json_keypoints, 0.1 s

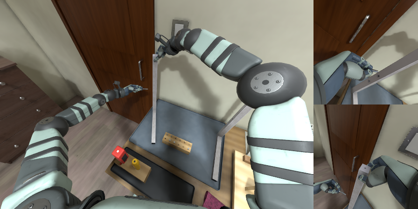R 678 70 452, 6 59 -80, 99 6 11, 7, tips 13 29 103, 12 61 104, 5 38 53, -8 36 47. L 674 170 245, 9 -99 -10, -96 -11 25, 0, tips 13 -33 103, 20 -42 105, 5 -43 104, -9 -36 47. Base. Head 6 48. Camera 133 9 701, 67 6 -74, 10 -100 0
{"right": {"points": [671.0, -1.4, 548.2, 664.1, 68.9, 450.2, 691.3, 70.4, 453.2], "thumb": [12.6, 29.3, 102.8], "index": [11.9, 60.7, 104.4], "middle": [5.4, 38.0, 52.8], "ring": [-8.2, 36.4, 46.5]}, "left": {"points": [663.4, 288.6, 256.5, 664.3, 168.5, 247.5, 683.5, 170.7, 242.4], "thumb": [12.9, -33.0, 103.5], "index": [19.7, -42.3, 105.2], "middle": [4.6, -42.5, 104.2], "ring": [-8.5, -36.0, 46.9]}, "base": [0.0, 0.0, 0.000], "head": [0.097, 0.835]}

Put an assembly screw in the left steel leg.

{"right": {"points": [671.5, -0.9, 546.5, 668.5, 69.6, 448.9, 688.3, 70.8, 451.2], "thumb": [15.6, 62.6, 83.5], "index": [24.8, 8.0, 64.6], "middle": [5.4, 37.9, 52.8], "ring": [-8.2, 35.9, 46.9]}, "left": {"points": [663.8, 288.5, 253.4, 664.6, 168.4, 244.5, 684.0, 170.6, 239.3], "thumb": [13.1, -38.5, 101.6], "index": [18.8, -38.9, 103.9], "middle": [4.6, -40.0, 102.8], "ring": [-8.5, -36.1, 46.9]}, "base": [-0.1, 0.1, 0.000]}
